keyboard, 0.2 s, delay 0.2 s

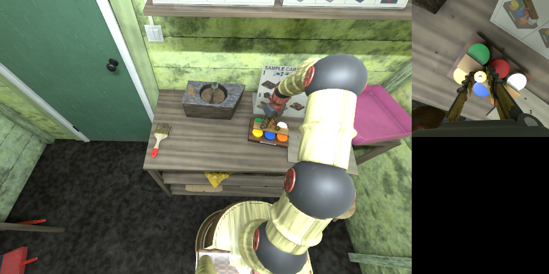R 348 839 574, -1 100 -1, 90 1 44, 30. Base. Head 2 60. Camera 1719, 0 86 51, 100 0 0

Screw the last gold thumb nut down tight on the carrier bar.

> a8 r34 w9 e1 j1 x5 B 0 0 -0.1
